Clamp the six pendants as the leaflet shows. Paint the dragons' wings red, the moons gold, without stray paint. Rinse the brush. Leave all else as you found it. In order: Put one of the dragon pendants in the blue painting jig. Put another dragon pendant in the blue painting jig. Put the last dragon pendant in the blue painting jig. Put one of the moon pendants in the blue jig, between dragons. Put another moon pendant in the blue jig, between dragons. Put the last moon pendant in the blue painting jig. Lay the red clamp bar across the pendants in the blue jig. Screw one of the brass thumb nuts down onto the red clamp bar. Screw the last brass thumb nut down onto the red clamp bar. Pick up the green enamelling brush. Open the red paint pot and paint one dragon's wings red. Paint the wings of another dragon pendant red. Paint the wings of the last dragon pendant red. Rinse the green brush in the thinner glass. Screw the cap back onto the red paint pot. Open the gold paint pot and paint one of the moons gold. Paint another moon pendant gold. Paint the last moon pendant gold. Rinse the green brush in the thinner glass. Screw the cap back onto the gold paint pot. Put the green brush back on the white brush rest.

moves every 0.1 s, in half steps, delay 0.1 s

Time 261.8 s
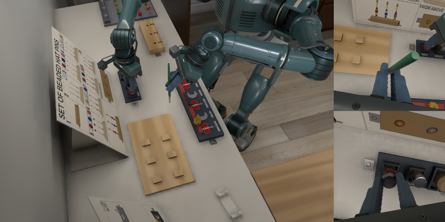C551 R459697446500600500436500577024e471640520 L496671417442581490483500599007e600638408

hold
R500502500
R500504500
R500508500
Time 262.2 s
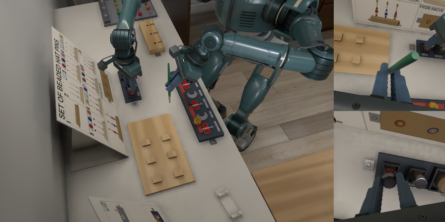C551 R459697446500600500436500577024e471640520 L496671417442581490483500599007e600638408

R500510500
R499510502
R499508502
R500508500
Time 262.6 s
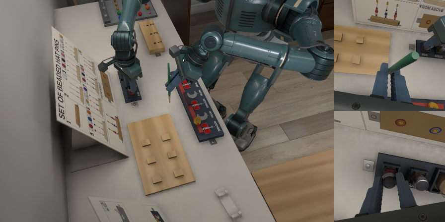C551 R459699446500600500436500577024e471641520 L496671417442581490483500599007e600638408

R500506500
hold
R500500500
hold
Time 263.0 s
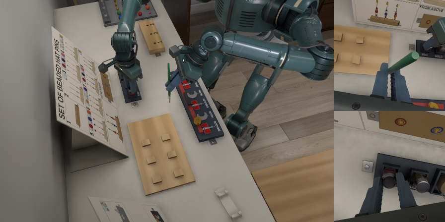C551 R459700446500600500436500577024e471642520 L496671417442581490483500599007e600638408

R500500500502508501500
R500500500500550500500
R500500500500594500500
R500500500499616497500e503488499
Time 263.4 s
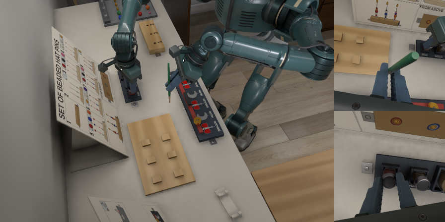C551 R459700446500600500448499585024e471641520 L496671417442581490483500599007e600638408

R503500499499620497500
R503500499498620499500
R503500499500620500500
R503500499498622499500
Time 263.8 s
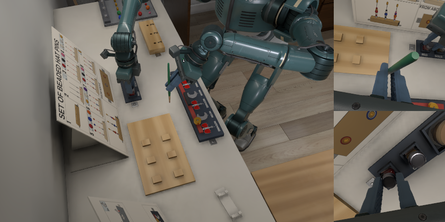C551 R459700447500600500531500595024e471639520 L496671417442581490483500599007e600638408

R501500498498622499500
R500500500499620497500
R500500500499620497500
R501500498498622499500e504486499
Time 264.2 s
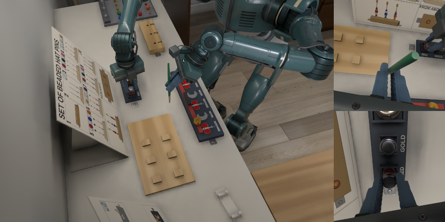C551 R459700447500600501593500536024e472638519 L496671417442581490483500599007e600638408

R501500498500622500500
R500500500500622500500
R500500500498622499500
R500500500498622499500
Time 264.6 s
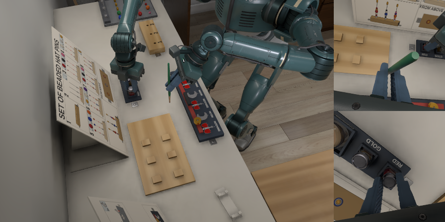C551 R459700446500600501587500451024e473636519 L496671417442581490483500599007e600638408

R500500500500620500500
R500500500500620500500
R500500500500622500500e510482495
R500500500500622500500
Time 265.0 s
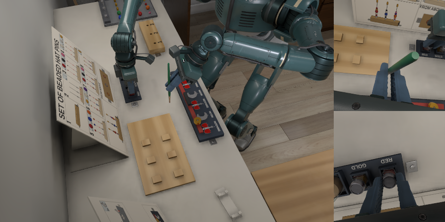C551 R459700446500600500517500401024e474634519 L496671417442581490483500599007e600638408

R500500500500618500500
R500500500500600500500
R500500500500580500500
R500500500500560500500
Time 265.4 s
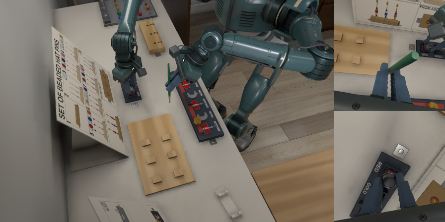C551 R459701446500600500439500421024e475631518 L496671417442581490483500599007e600638408

R500500500500546500500
R500500500500536500500
R500500500500530500500
R500500500500522500500
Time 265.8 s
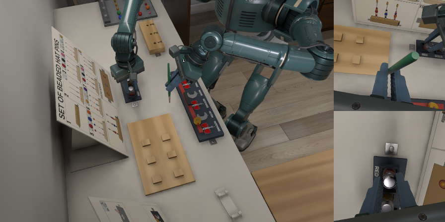C551 R459701446500600500415500447024e476630517 L496671417442581490483500599007e600638408

R500500500500514500500
R500500500500510500500
R500500500500510500500
R500500500500510500500
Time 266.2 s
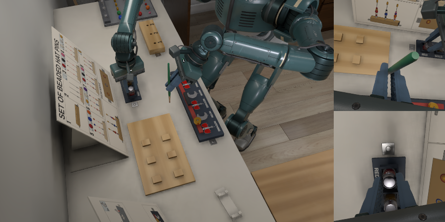C551 R459701446500600500410500456024e476630517 L496671417442581490483500599007e600638408

R500500500500502500500
hold
hold
hold
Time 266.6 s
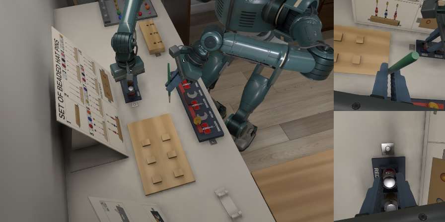C551 R459701446500600501410500457024e476630517 L496671417442581490483500599007e600638408

hold
R500500500500498500510
R500500500500500500503
R500500500500500500509
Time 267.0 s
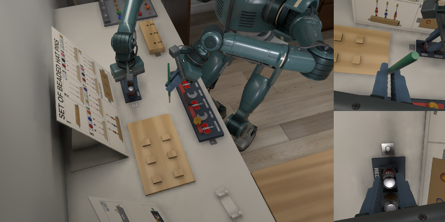C551 R459701446500600500410500456027e476630517 L496671417442581490483500599007e600638408

hold
hold
hold
R500494500
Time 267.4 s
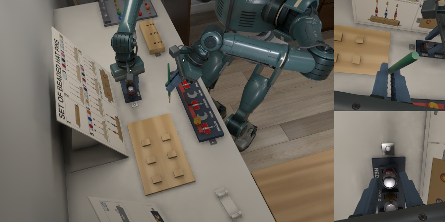C551 R459701446500600500410500456036e476630517 L496671417442581490483500599007e600638408

R499464502
R498434508500502500500
R493440536500504500500
R488468559500506500500
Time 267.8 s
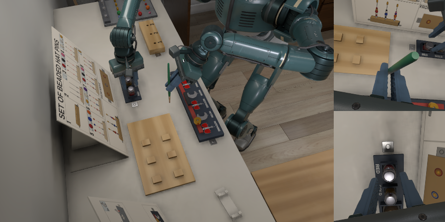C551 R459693447500600500410500457036e477627518 L496671417442581490483500599007e600638408

R485502560500506500500
R491522543501506498500
R495522522
R498508508
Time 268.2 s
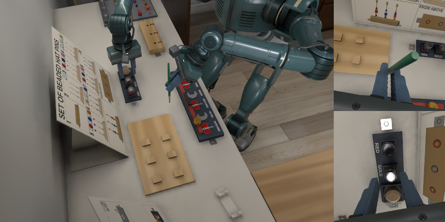C551 R457692458500600500408500460036e472622530 L496671417442581490483500599007e600638408

hold
hold
R495518503500516500500
R492534504500528500500
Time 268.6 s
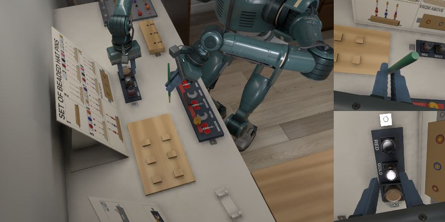C551 R456693459500600500408500461036e471622530 L496671417442581490483500599007e600638408

R494538505500524500500
R497530501
R499518502
hold
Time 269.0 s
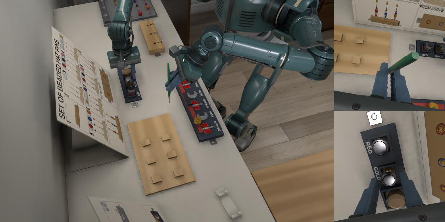C551 R455700460500600500403500475036e470624530 L496671417442581490483500599007e600638408

hold
R500500500500500500491
hold
hold
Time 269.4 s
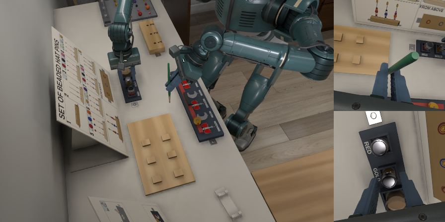C551 R455700460500600500403500475034e470625530 L496671417442581490483500599007e600638408

hold
R500500500500500500490
hold
hold
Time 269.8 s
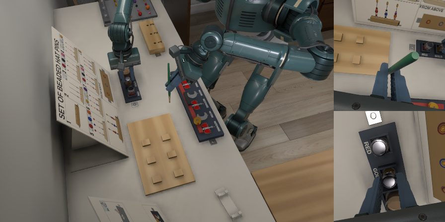C551 R455700460500600500403500475024e470625530 L496671417442581490483500599007e600638408

hold
hold
R502500501500500500504
hold
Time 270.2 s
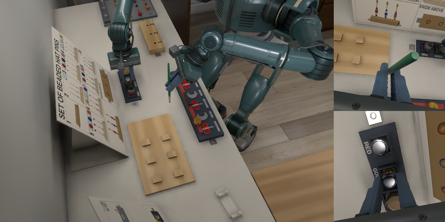C551 R455700460500600500403500475024e470625530 L496671417442581490483500599007e600638408

R500500500
hold
hold
hold
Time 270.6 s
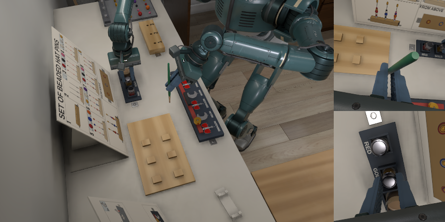C551 R455700460500600500403500475024e470625530 L496671417442581490483500599007e600638408

R501500498500484500500
R501500498500464500500
R500500500500450500500
R500500500500438500500
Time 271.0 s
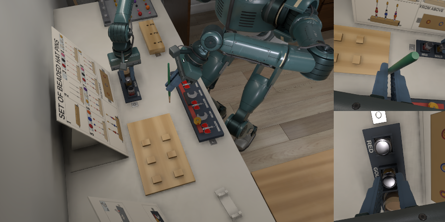C551 R455700460500600500407500463024e470625530 L496671417442581490483500599007e600638408

R500500500500414500500
R500500500500394500500
R500500500500384500500
R502500501499382502500e494510500
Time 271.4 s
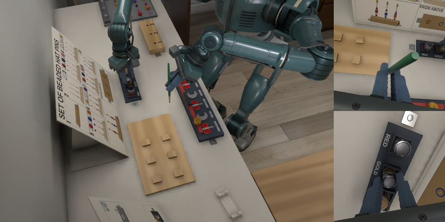C551 R455700460500600500442500419024e468628531 L496671417442581490483500599007e600638408

R502500501499384502500
R502500501502384501500
R502500501502384501500
R502500501501384498500
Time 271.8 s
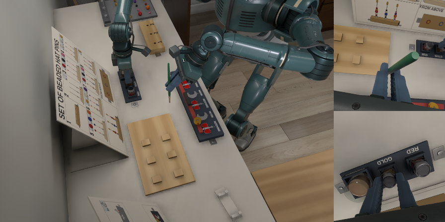C551 R455700460499600500523500403024e467631532 L496671417442581490483500599007e600638408

R502500501501384498500
R502500501500384500500e496508499
R502500501500386500500
R502500501502384501500
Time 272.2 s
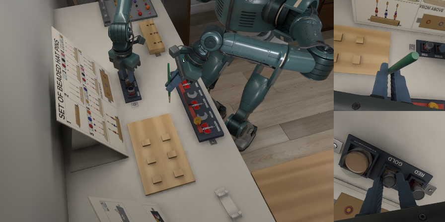C551 R455700460500600500588500453024e466633533 L496671417442581490483500599007e600638408

R500500500502384501500
R500500500500384500500
R500500500501384498500
R500500500500384500500e498506499
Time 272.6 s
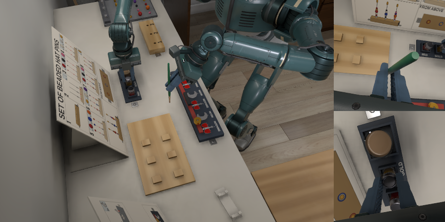C551 R455700460499600500594500535024e465636533 L496671417442581490483500599007e600638408

R500500500500384500500
R500500500500384500500
R500500500500386500500
R501500498500386500500
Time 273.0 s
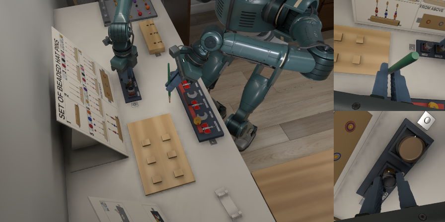C551 R455700460500600500536500593024e464638533 L496671417442581490483500599007e600638408

R501500498500384500500
R501500498500384500500e500502500
R501500498499384502500
R501500498499392502500
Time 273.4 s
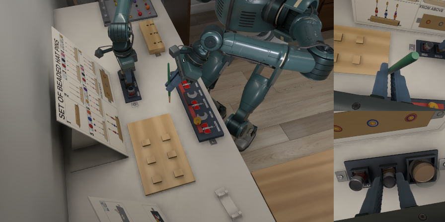C551 R455700460500600501454500589024e464640533 L496671417442581490483500599007e600638408

R500500500500432500500
R500500500500474500500
hold
hold
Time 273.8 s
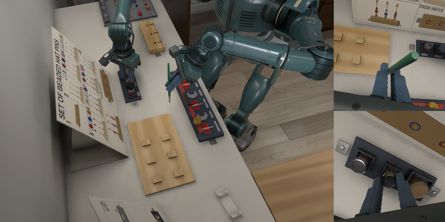C551 R455700460500600500416500555024e464641533 L496671417442581490483500599007e600638408

R500482500
R497460503 L494500505
R486442517500506500500 L469502532
R469440532501514498500 L441506561
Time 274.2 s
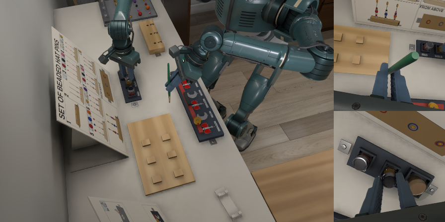C551 R455696460500600500416500555024e464639534 L496671418442581490483500599007e600638408

R448458551501522498500 L426510575
R436480564500528500500 L426510577
R430490570500530500500 L424508577
R429492572500530500500e488494557 L426508577
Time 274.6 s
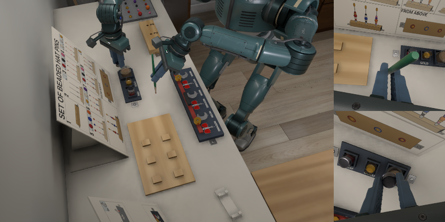C551 R446687470500600500425500567024e462636542 L482672432443581490483500599007e584636414

R429492572502530501500 L426508575
R430490570502530501500 L426510575
R430492570500530500500 L426510575
R430494570499530502500 L432516569
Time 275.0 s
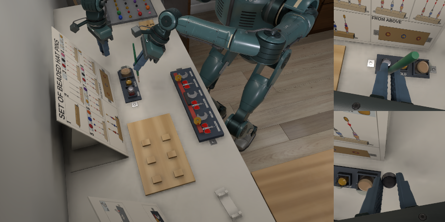C551 R431685485500600500442500581024e459635553 L465674448443581490483500599007e566636426

R430492570499532502500 L457530545
R435492566500528500500 L482546517
R460494542502518501500 L497550501
R485498514 L500546500
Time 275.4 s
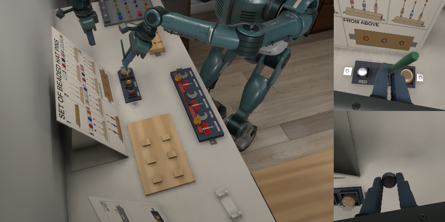C551 R416684500500600500461500592024e459636561 L456680458442581490483500598007e556639435

L503528499
hold
hold
L500498500
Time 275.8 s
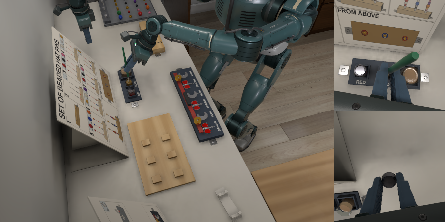C551 R414683502500600501464499593024e459636561 L456687458442581490483500599007e556642434

L500490500
L500482500
R500500500498500499500 L500478500
L500480500
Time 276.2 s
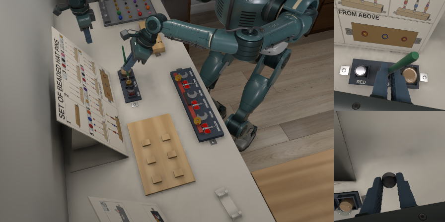C551 R414683502500600501464499593024e458636561 L456685458442581490483500599007e556641434

L500486500
hold
hold
hold
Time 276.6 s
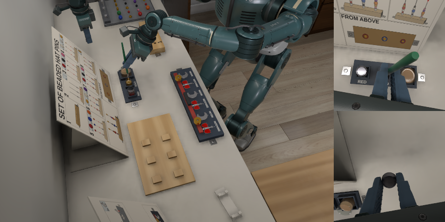C551 R414683502500600500464500593024e458636561 L456682458442581490483500599007e557640434

hold
hold
L500476500
L506456494500496500500
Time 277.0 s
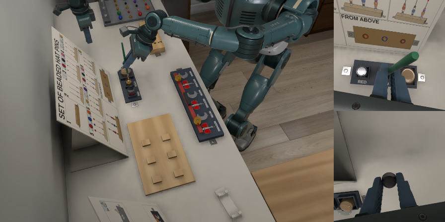C551 R414683502500600500464500593024e458637561 L456682458442581490483500599007e557640434

L538462472500482500500
L570482449500466500500
L589496436502458501500
L594500435500454500500
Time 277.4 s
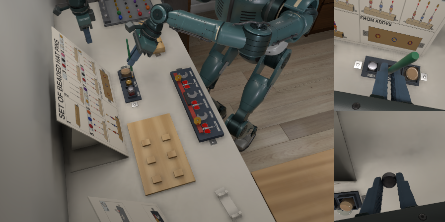C551 R414683502500600500464500593024e458637561 L463675452444581483471500596007e562634430

L596502436501454498500
L596500436501454498500
L596500436501454498500e560480468
L597500436500454500500e561480473
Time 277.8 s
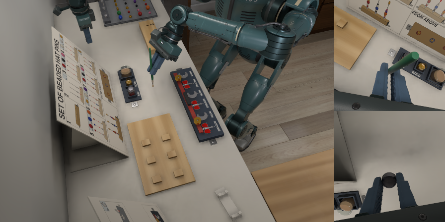C551 R414683502500600500464500593024e458637561 L483675439452581466441499581007e575630421

L597502436501454498500
L597502436501456498500
L599502437499454497500
L597504438498456499500
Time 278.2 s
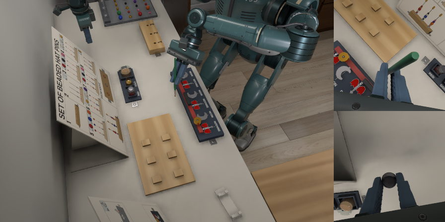C551 R414683502500600500464500593024e458637561 L504675426466581452419499558007e588627415

L582516444500460500500
L565532453501468498500
L532546472501480498500
L505550489
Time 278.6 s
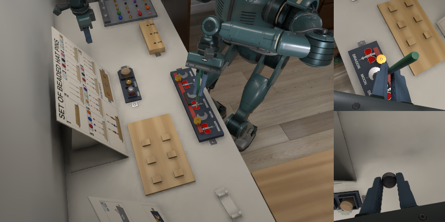C551 R415683502500600500464500593024e458637561 L521678414480581445406500533007e599629411

L494538498
L496520501
hold
L500502500
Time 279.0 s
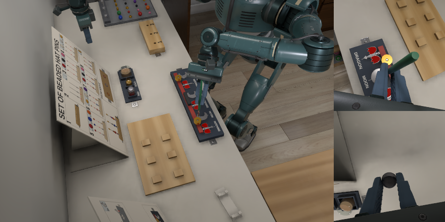C551 R414683502500600500464500593024e458637561 L522686413483581444404500529007e598632410

hold
hold
L500502508
L497502516
